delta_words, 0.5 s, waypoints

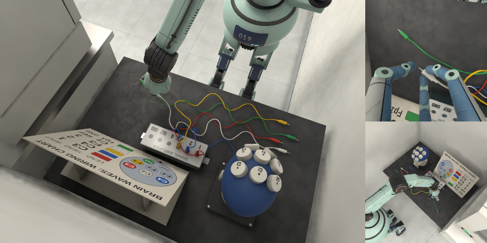R -107 759 470, -18 97 15, 72 23 -65, 21, tips 0 -34 147, 11 1 145, -11 0 145. Base. Camera 839, -1 91 42, 100 1 0

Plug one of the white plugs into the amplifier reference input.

R left 18 down 54 away 27 ccw 4 close 15t500500500i483498492m517499491 B500500500
